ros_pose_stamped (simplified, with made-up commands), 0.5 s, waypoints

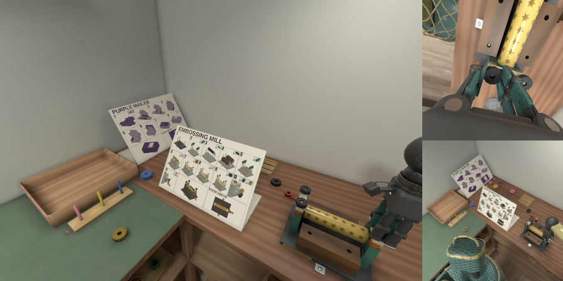R 629 -158 167, 0 1 -100, 100 -1 0, 30. Base. Camera 127 49 598, 74 48 -47, 55 -84 0
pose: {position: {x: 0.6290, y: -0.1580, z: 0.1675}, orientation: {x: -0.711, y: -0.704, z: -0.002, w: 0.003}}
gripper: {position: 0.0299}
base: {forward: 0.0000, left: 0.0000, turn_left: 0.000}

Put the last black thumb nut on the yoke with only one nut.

pose: {position: {x: 0.6294, y: -0.1573, z: 0.1658}, orientation: {x: -0.711, y: -0.704, z: -0.002, w: 0.003}}
gripper: {position: 0.0218}
